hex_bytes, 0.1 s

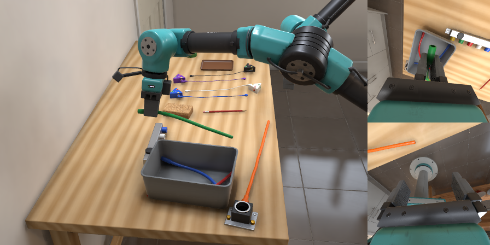R 358 673 1302, 0 100 0, 29 0 96, 94. L -117 584 966, -15 97 -20, 6 21 98, 12. Camera 846, -2 54 84, 100 4 0

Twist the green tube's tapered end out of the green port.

80080080080080080000084578782C7907FC7E6FEE
